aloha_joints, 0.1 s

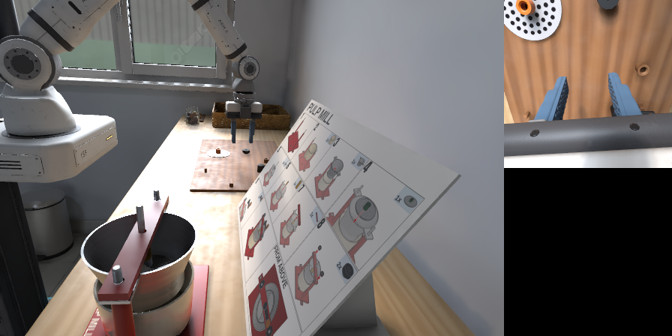R joints -20 40 102 0 37 -78, 570 186 946, 0 0 -100, 99 15 0, 47. Torso joints 591. Base. Camera 541 -743 1202, 7 93 -36, 100 -5 6
[-0.351, 0.705, 1.784, -0.001, 0.652, -1.370, 0.42, 0.591, 0.000, 0.000, 0.000]

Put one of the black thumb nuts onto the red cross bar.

[-0.429, 0.784, 1.665, 0.010, 0.697, -1.309, 0.42, 0.591, 0.000, 0.000, 0.000]
